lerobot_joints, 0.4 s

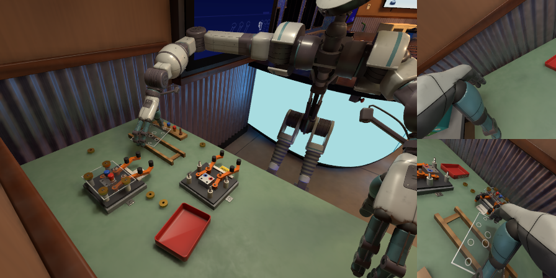R joints 103 90 -94 106 84 -39 3, 627 -557 71, 1 0 -100, 97 24 1, 119, tips 22 -28 144, 30 143 146, 6 143 147. L joints 84 40 -42 102 45 -93 39, 811 219 241, 0 0 -100, -100 0 0, 119, tips 21 14 152, 30 -130 154, 6 -130 154. Torso joints 480. Base. Camera 1167 80 600, -70 -43 -56, -55 84 4
{"right_j1.pos": 102.8, "right_j2.pos": 89.9, "right_j3.pos": -93.7, "right_j4.pos": 105.5, "right_j5.pos": 83.9, "right_j6.pos": -39.4, "right_j7.pos": 3.3, "right_grip.pos": 100, "right_thumb_x.pos": 21.7, "right_thumb_y.pos": -28.4, "right_thumb_z.pos": 143.8, "right_index_x.pos": 30.0, "right_index_y.pos": 142.7, "right_index_z.pos": 146.0, "right_middle_x.pos": 6.0, "right_middle_y.pos": 143.1, "right_middle_z.pos": 146.8, "left_j1.pos": 84.2, "left_j2.pos": 40.1, "left_j3.pos": -41.9, "left_j4.pos": 101.7, "left_j5.pos": 45.5, "left_j6.pos": -92.9, "left_j7.pos": 39.2, "left_grip.pos": 100, "left_thumb_x.pos": 21.4, "left_thumb_y.pos": 13.5, "left_thumb_z.pos": 151.9, "left_index_x.pos": 29.9, "left_index_y.pos": -129.6, "left_index_z.pos": 153.6, "left_middle_x.pos": 5.8, "left_middle_y.pos": -130.1, "left_middle_z.pos": 154.5, "t1.pos": 480.2, "forward.pos": 0.0, "left.pos": 0.0, "turn_left.pos": 0.0}

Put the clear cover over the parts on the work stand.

{"right_j1.pos": 103.8, "right_j2.pos": 84.0, "right_j3.pos": -92.5, "right_j4.pos": 106.9, "right_j5.pos": 92.6, "right_j6.pos": -42.8, "right_j7.pos": -10.8, "right_grip.pos": 100, "right_thumb_x.pos": 21.1, "right_thumb_y.pos": -16.0, "right_thumb_z.pos": 148.4, "right_index_x.pos": 29.6, "right_index_y.pos": 128.5, "right_index_z.pos": 151.2, "right_middle_x.pos": 5.9, "right_middle_y.pos": 136.2, "right_middle_z.pos": 147.7, "left_j1.pos": 84.2, "left_j2.pos": 40.1, "left_j3.pos": -41.9, "left_j4.pos": 101.7, "left_j5.pos": 45.5, "left_j6.pos": -92.9, "left_j7.pos": 39.2, "left_grip.pos": 100, "left_thumb_x.pos": 21.4, "left_thumb_y.pos": 13.5, "left_thumb_z.pos": 151.9, "left_index_x.pos": 29.9, "left_index_y.pos": -129.6, "left_index_z.pos": 153.6, "left_middle_x.pos": 5.8, "left_middle_y.pos": -130.1, "left_middle_z.pos": 154.5, "t1.pos": 480.2, "forward.pos": 0.0, "left.pos": 0.0, "turn_left.pos": 0.0}
